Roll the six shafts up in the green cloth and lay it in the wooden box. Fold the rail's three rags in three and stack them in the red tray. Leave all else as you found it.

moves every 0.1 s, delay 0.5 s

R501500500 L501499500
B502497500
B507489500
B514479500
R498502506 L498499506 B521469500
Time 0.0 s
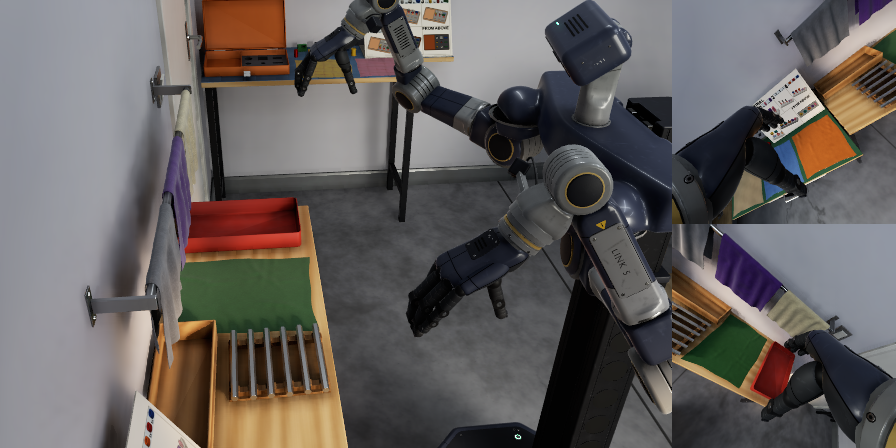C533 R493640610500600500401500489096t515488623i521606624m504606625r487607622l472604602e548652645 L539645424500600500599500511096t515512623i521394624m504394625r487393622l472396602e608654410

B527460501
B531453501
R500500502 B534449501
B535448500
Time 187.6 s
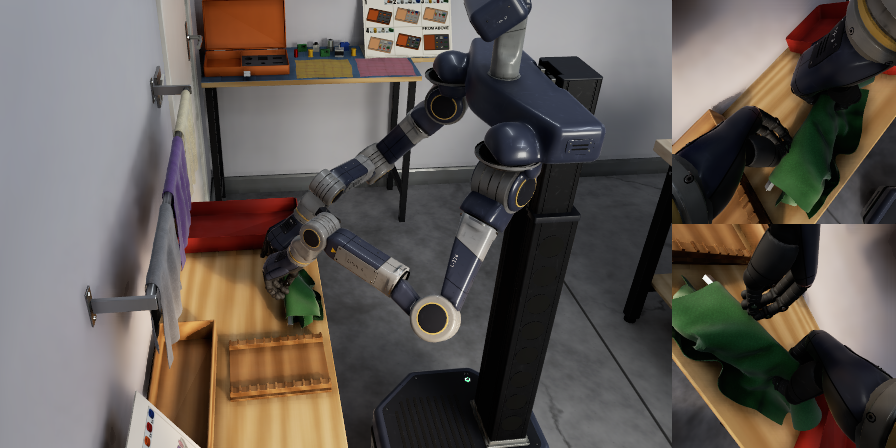C533 R467751595494598518412503453000t517533622i519550625m504545625r488555620l473588610e526716668 L470747568512598515596493472000t517448620i522440625m505454623r487450622l472447609e549717506

hold
hold
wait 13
R501498500498500498500 L503496501500500501500
R501498501496499496500 L504492501499500502500t500491495i499507497m500498500r500494501l498495501
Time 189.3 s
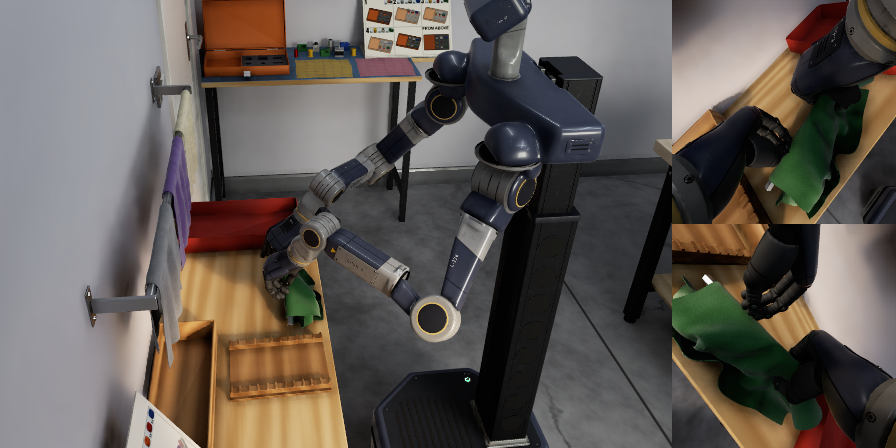C533 R467751595494598518412503453000t517533622i519550625m504545625r488555620l473588610e526716668 L470747568512598515596493472000t517448620i522440625m505454623r487450622l472447609e549717506

R500498502494499495500 L505490501498501503500t498519504i500489501m498476504r499481502l497480503
R500498501493500493500 L505490501498501504500t498539505i501472501m499459503r499464501l498467500
R500499501492500492500 L506494502498501505500t499545505i500475502m499459502r500464499l502467496
R499498502492499493500 L507499502497501505500t499536500i498478499m500476498r501476497l503482496
R500498501494499494500 L507502503497501504500i498490499m500490498l502490497
R501498501496500496500 L506504504498501503500r501497499l501496499
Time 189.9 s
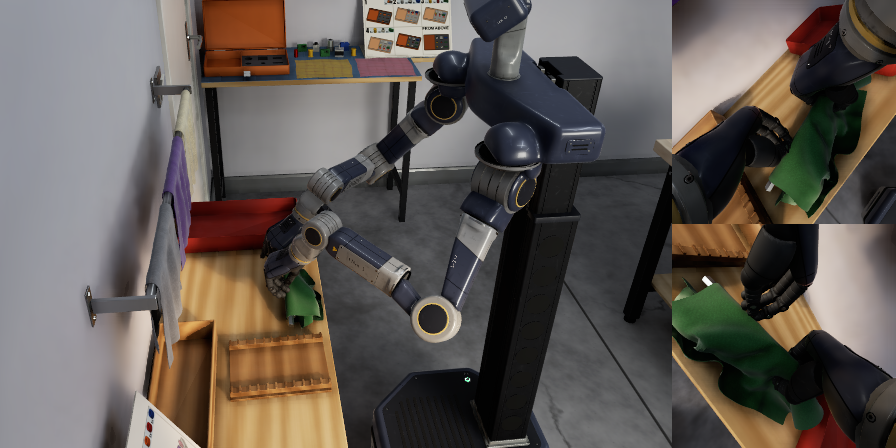C533 R467750595498599514412505452000t517533622i519550625m504545624r488555620l473588610e526716669 L471745568510599514596494472000t517448620i522439625m505452624r487446623l471444610e549717506

R501499500497500498500 L504506503499501503500l501497499
L502509502499500502500
R501498500 L501513501499500501500
L501516501499500501500
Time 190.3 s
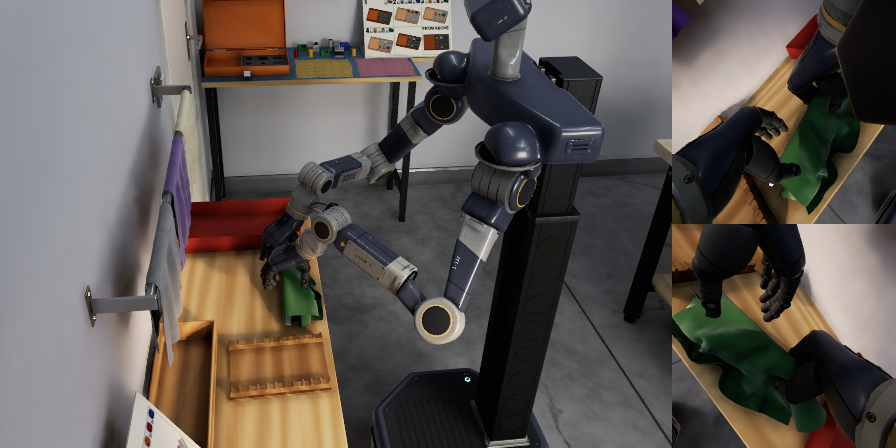C533 R467750595508600503413509451000t517533622i519550625m505544624r488555620l473588610e527717670 L473743569503599510596500471071t515495625i521410626m504409626r487408622l472409608e552719506

L501518501e505503501
L501518501499500500500e504503501
L501517500499500500500e504504503
L502515501499500501500e505504504
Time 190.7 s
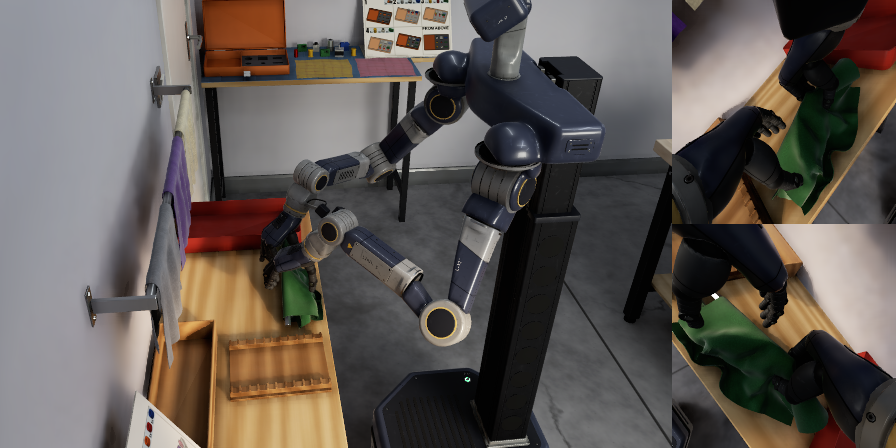C533 R467751595511599500414510450000t517533622i519550625m505544624r488555620l473588610e527717670 L474747570500600508595502470078t515500624i521407625m504407625r488406621l473405607e555721508

L502512500
L500509500t499497501
L500506499
Lt499496501
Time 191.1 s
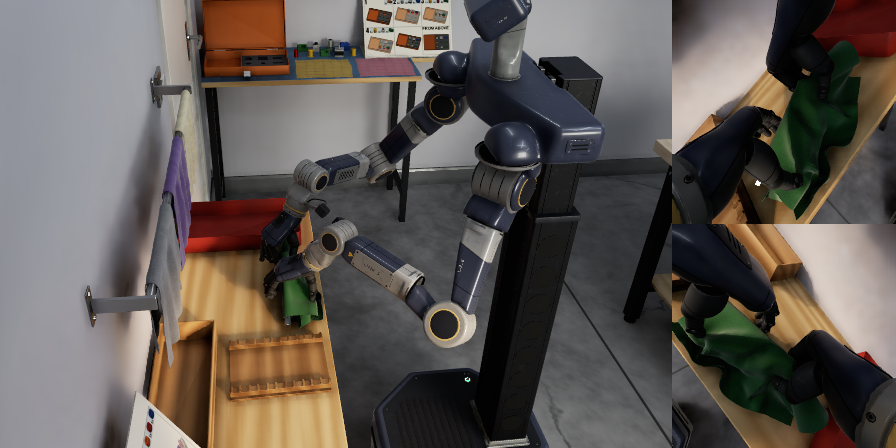C533 R467750595511599500414510450000t517533622i519550625m505544624r488555620l473588610e527717671 L474754570500600507595502470078t515500624i521407625m504407625r488406621l473405607e557722508

Lt499495501
hold
Lt498495501
hold
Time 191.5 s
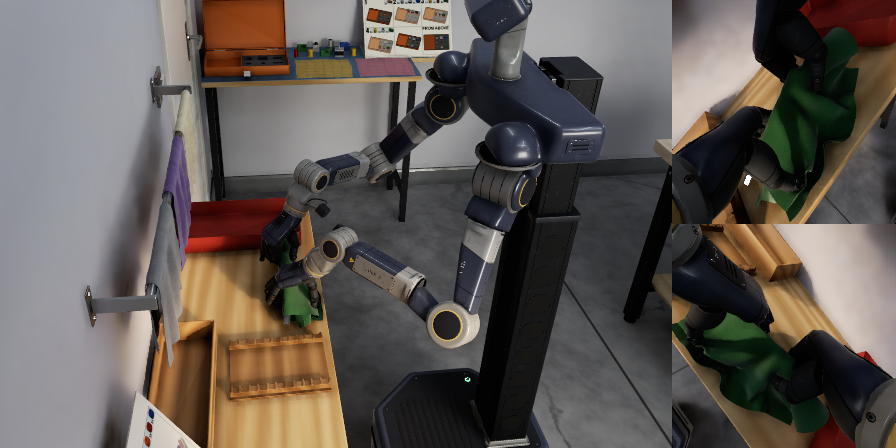C533 R467750595511599500414510450000t518533622i519550625m505544624r488555620l473588610e527717671 L474759570499600506595502470081t516503624i521407625m504407625r488406621l473405607e558723510

Lt498494500
Lt499496500i500502500m500501500r500506500l500505502
Lt500492501i500504501m500502500
Li500504500m500503500r500506500l500505502
Lt500494501
Lt499495500i500500499m500501500
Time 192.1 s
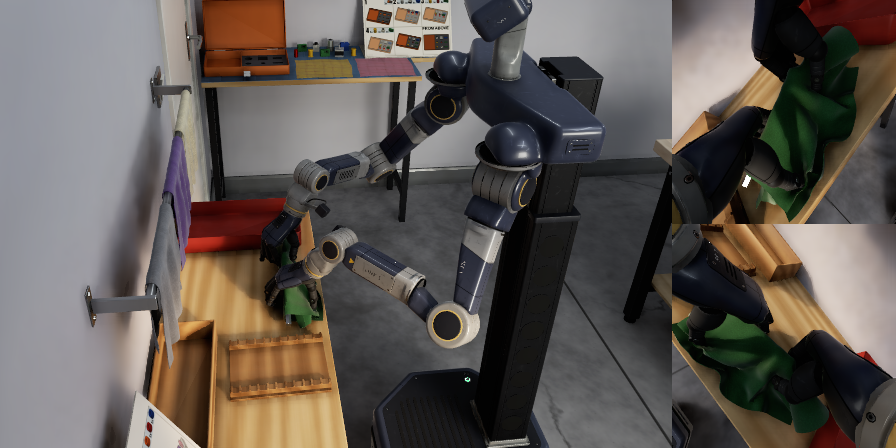C533 R467750595511599500414510450000t518533622i519550625m505544624r488555620l473588610e527717671 L474759570500600506595502470080t516501625i521407625m504407625r488406621l473405607e558723509

Lt499496500i500499500r500501500l500501500
Lr500501500l500501500
Li500501500m500501500r500502500l500501500
Li500501500
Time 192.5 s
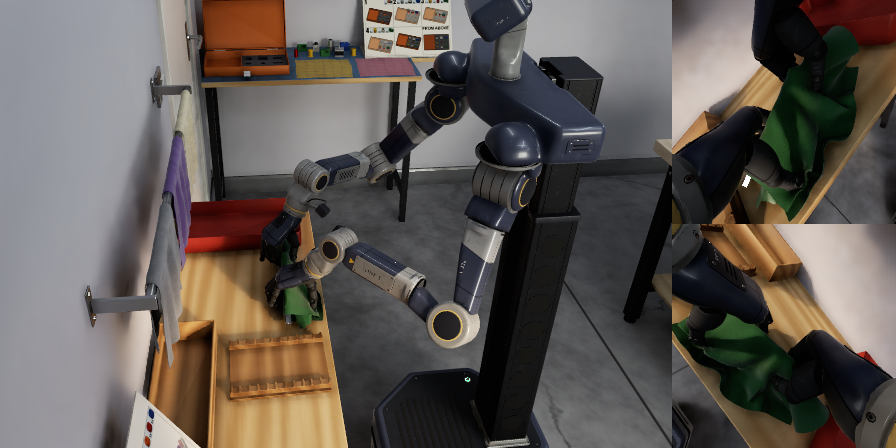C533 R467750595511599500414510450000t518533622i519550625m505544624r488555620l473588610e527717671 L474759570500600506595502470076t516501625i521411626m504409625r488413621l473411609e558723509

Lt499496500
Ll500501500
hold
Lr500501500
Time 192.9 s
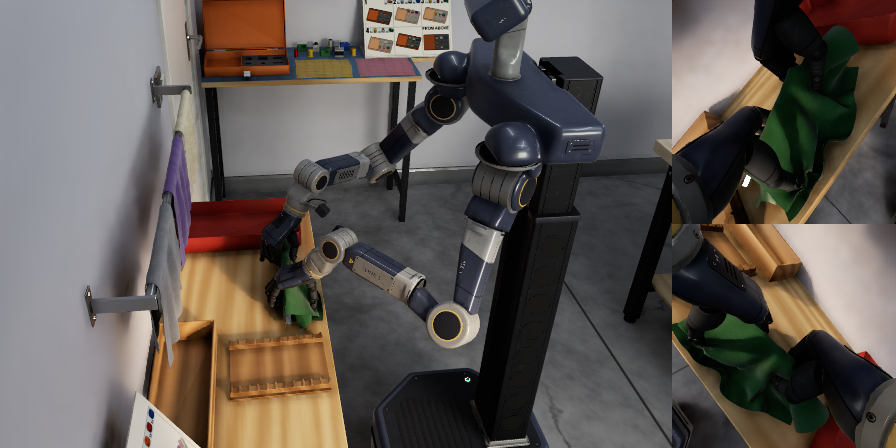C533 R467750595511599500414510450000t518533622i519550625m505544624r488555620l473588610e527717670 L474759570500600506595502470076t516501624i521411625m504410625r488415621l473413609e558723510

hold
L500501500
hold
hold
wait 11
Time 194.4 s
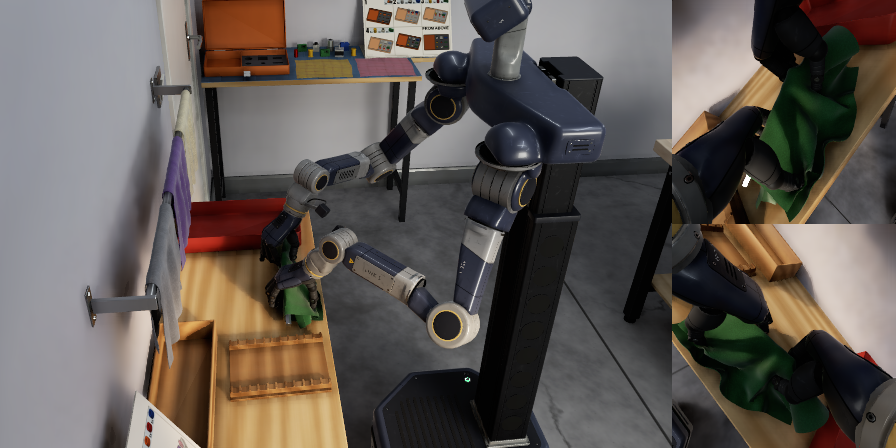C533 R467750595511599500414510450000t518533622i519550625m505544624r488555620l473588610e527717670 L474759570500600506595502470076t516501624i521411625m504410625r488416621l473414609e558723510

hold
hold
hold
hold
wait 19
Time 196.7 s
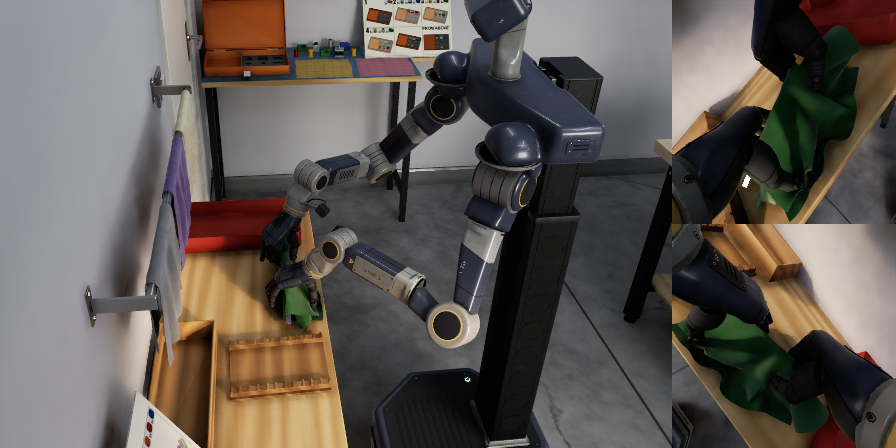C533 R467750595511599500414510450000t518533622i519550625m505544624r488555620l473588610e527717670 L474759570500600506595502470076t516501624i521411625m504410625r488416621l473414609e558723510

hold
hold
hold
hold
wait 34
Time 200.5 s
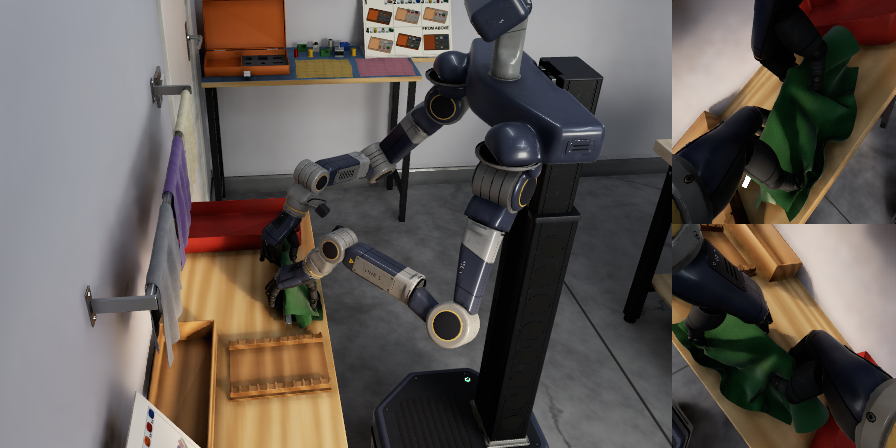C533 R467750595511599500414510450000t518533622i519550625m505544624r488555620l473588610e527717670 L474759570500600506595502470076t516501624i521411625m504410625r488416621l473414609e558723510

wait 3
Lt499494501i500502500m500501500
Lt500484501i500507500m500504500
Lt500472499i500512500m500507499l500501500
Lt501463496i500516499m500509499r500501500
Lt501466494i500516498m500510499r500505500l500505500
Lt501472493i500518497m500513499r500510500l500510500
Lt501481494i500517497m500513499r500513500l500512500
Lt500485495i500517497m500511499r500511500l500510500
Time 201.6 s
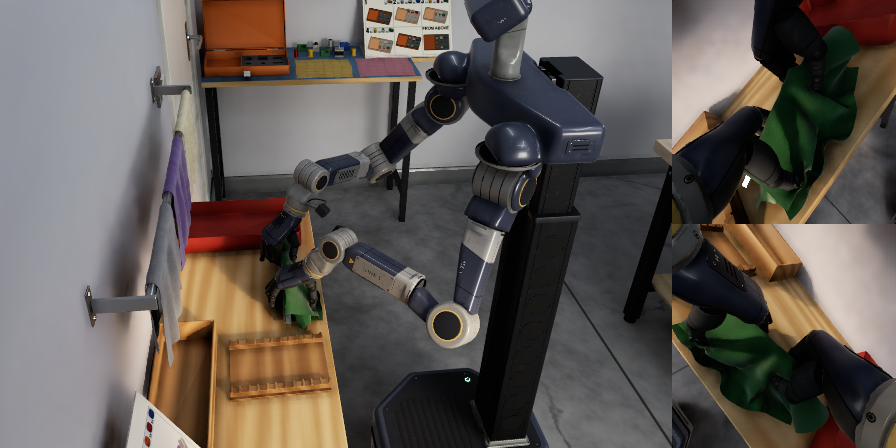C533 R467750595511599500414510450000t518533622i519550625m505543624r488555620l473588610e527717670 L474759570500600506595502470062t516493625i521417625m504414625r488416621l473414610e558723509

L501498500t500486495i500516497m500509499r500509500l500508500
Lt500484494i500516496m500506499r500507500l500507500
L500498500t500484494i500517496m500505499r500506500l500506500
Lt500483493m500504499r500504500l500504500
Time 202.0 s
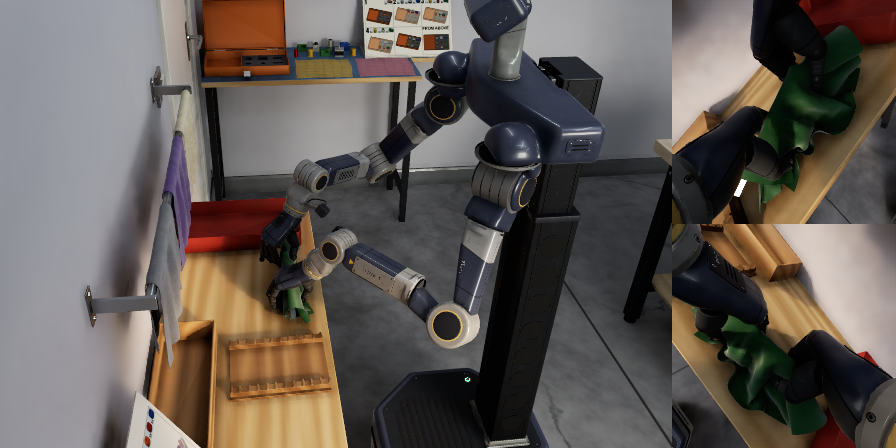C533 R467750595511599500414510450000t519533622i519550625m505543623r488555620l473588610e527717671 L474760570499600506595502470019t518463620i521430624m504429624r488426622l473424610e559724510

Lt500482493i499518496m500505500r500503500l500503500
Lt500481492i499518495m500505499r500503500l500503500
L501499500t500480492i499519495m501506499
Lt500479491r500503500l500503500
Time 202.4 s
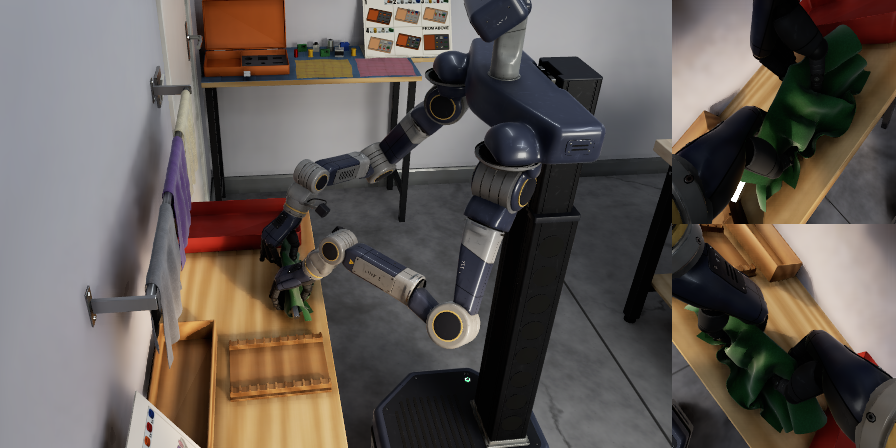C533 R467750595511599500414510450000t519533622i519550625m505543623r488555620l473588610e527717671 L474760570499600506596503470013t518463621i521432625m504437623r488435622l472433610e559724510

hold
Lt499478491i500519494m500506498
hold
Lr500501500l500501500
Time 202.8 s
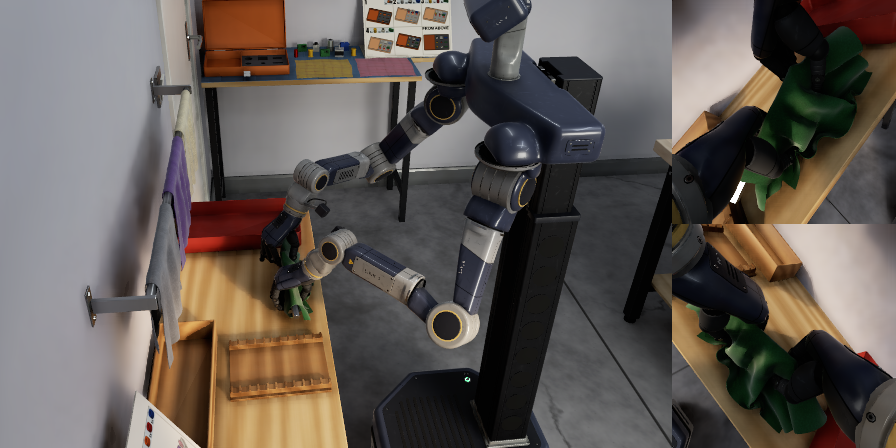C533 R467750595511599500414510450000t519533622i519550625m505543623r488555620l473588610e527717671 L474759570499600506596503471012t519463622i520434625m504439624r488440622l472438610e559723510

Li500519494
Lt499477490m500506497
hold
hold
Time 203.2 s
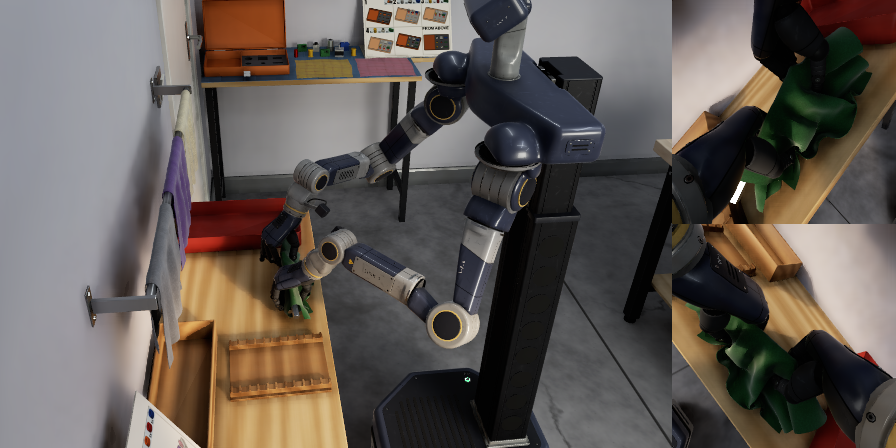C533 R467750595511599500414510450000t519533622i519550625m505543623r488555620l473588610e527717671 L473759570499600506596503470011t520463622i520435625m504440624r488442622l472440610e559723510

Lm501506498
hold
Lt499479491i501518495r500501500l500501500
Lm500505498
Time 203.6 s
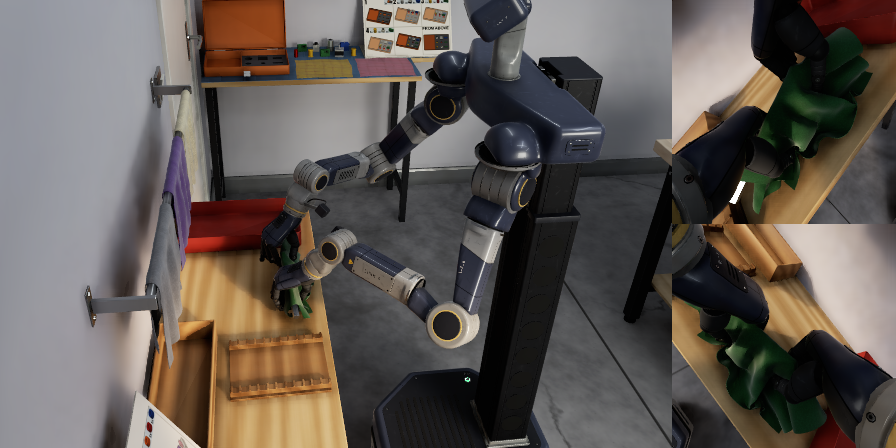C533 R467750595511599500414510450000t519533622i519550625m505543623r488555620l473588610e527717670 L473759570499600506596503471011t520463622i520435625m504440624r488443622l472441610e558723510

hold
Li499519494r500501500
Lt498478491l500501500
hold
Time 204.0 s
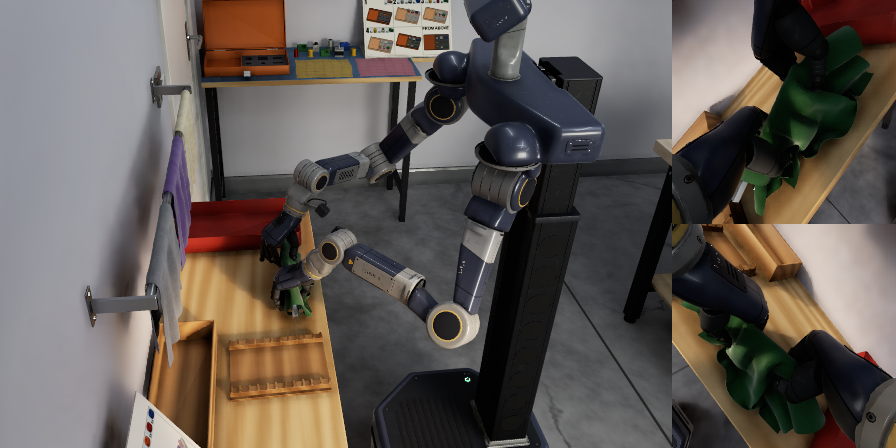C533 R467750595511599500414510450000t519533622i519550625m505542623r488555620l473588610e527717671 L473759570499600506596503471007t520461622i520437625m505442624r488443622l472441610e559723510

Lt498478490m500505498
hold
hold
hold
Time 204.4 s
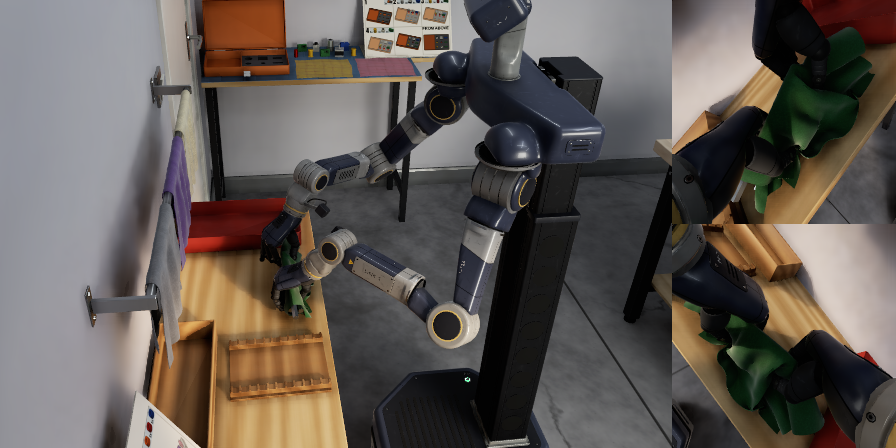C533 R467750595511599500414510450000t519533622i519549624m505542623r488555620l473588610e527717671 L473759570499600506596503471007t521462622i521437625m504443623r488444622l472442610e559723510

hold
Lr500501500
hold
L501499500
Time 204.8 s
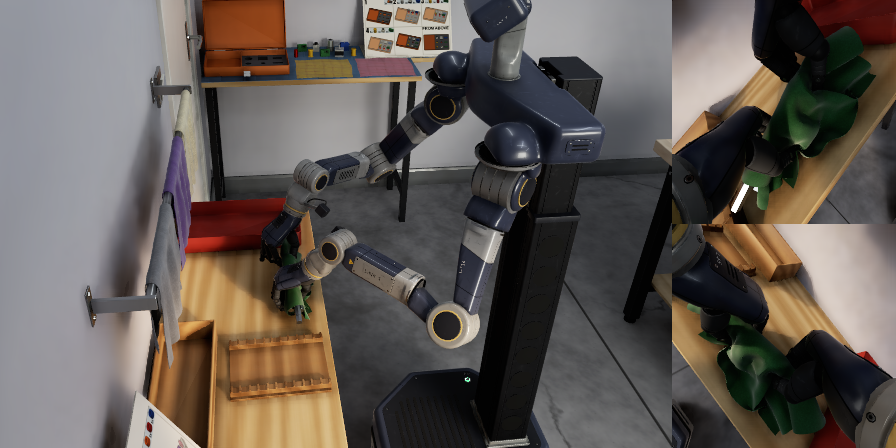C533 R467750595511599500414510450000t519533622i519549624m505542623r488555620l473588610e527717671 L473759570499600506596503471006t520461622i520437625m504443624r488444622l472443610e559724510

L501497500
L500495499
R501498501 L500492499500501499500
R501497501 L500489499t499478490
R501496500t499522491 L499487499501501499500
R501496500499500500500 L499486498
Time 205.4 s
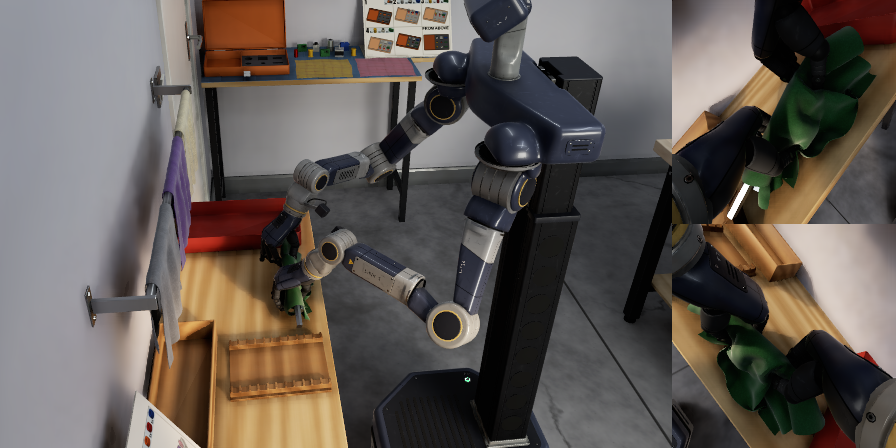C533 R467750595511599500414510450000t519533622i519549624m505542623r488555620l473588610e527717671 L473759570499600506596503471006t520461622i520437625m504443624r488445622l472443610e558723510

R501497500 L499485498501500499500i500520494
R502497501 L499484498501501499500
R502497501499499500500e499497503 L498485498501501499500m500504499l501501500
R501497501e499498503 L499488499t499478490i499520493r500501500
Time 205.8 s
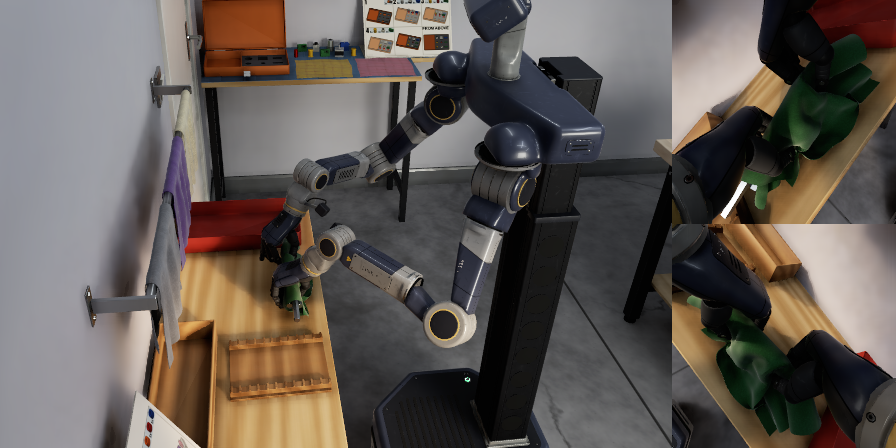C533 R467750595511599500414510451000t520533622i519549624m505542623r488555620l473588610e527717671 L473756570501600506595501470005t520461622i520437625m504444623r488445622l472443610e556722509

R500498501500500501500e499499501 L500491499
Re499499500 L500494498i499521493l500501500
L501496499m501502500
Ri500484493 L501497499501501499500
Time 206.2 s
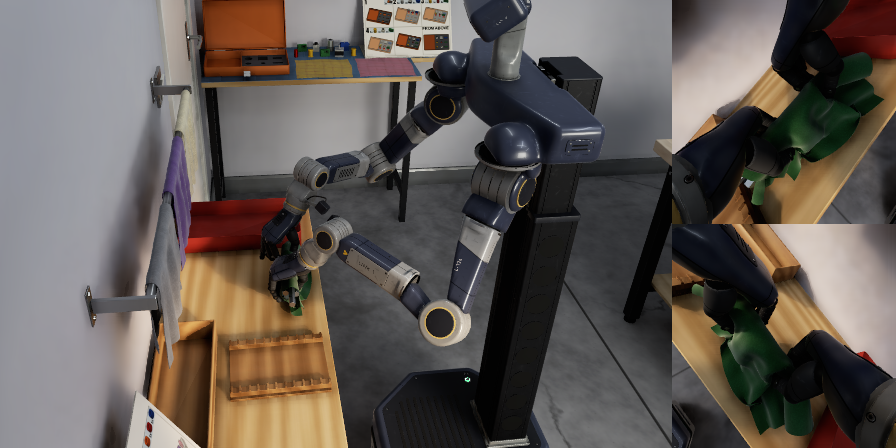C533 R467749595512599499414510450000t520534622i519549624m505542623r488555620l473588610e527717671 L472751569502600507595500470004t520460621i521437626m504445622r488445622l472443610e554720508

Lr500501500
Lt500479490m500501499l500501500
L502499500
hold
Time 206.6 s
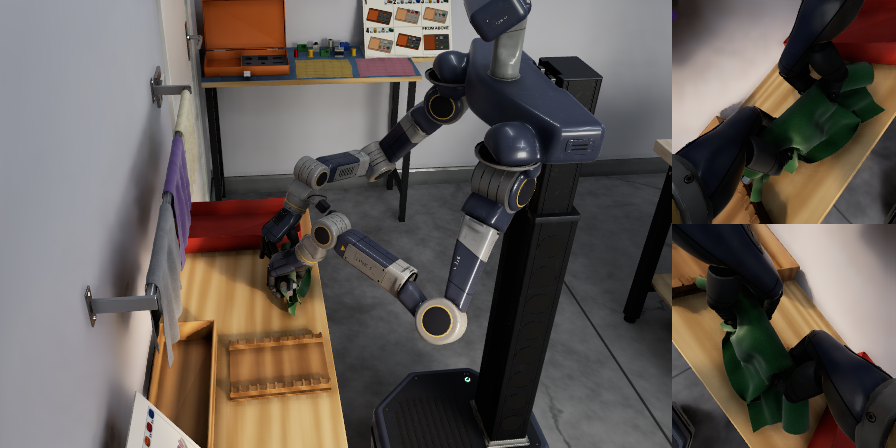C533 R467748595511599498414509450000t520535622i519549624m505541623r488555620l473588610e527716671 L471748569502600507595500470001t519458621i522437626m504448622r488446622l473444610e552719507

hold
hold
hold
hold
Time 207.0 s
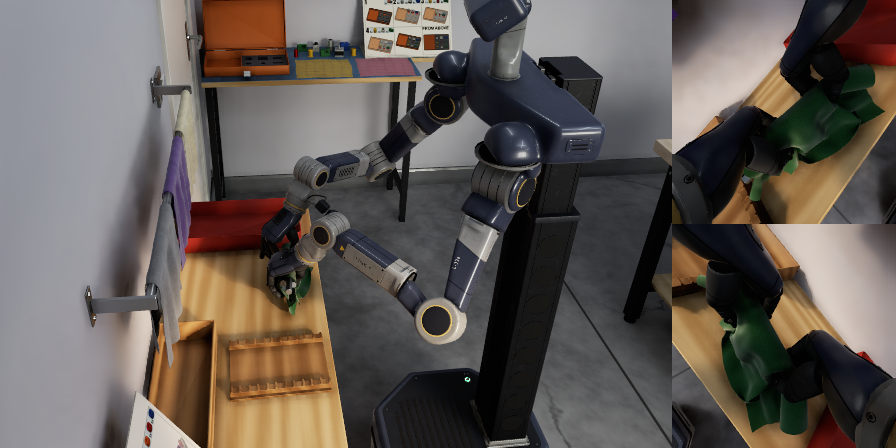C533 R467748595511599498414509451000t521535622i523550625m505541622r488555620l473588610e527716671 L471748568503600508595500470000t519458621i522437626m505449622r488447622l472445610e552719507

hold
hold
hold
hold
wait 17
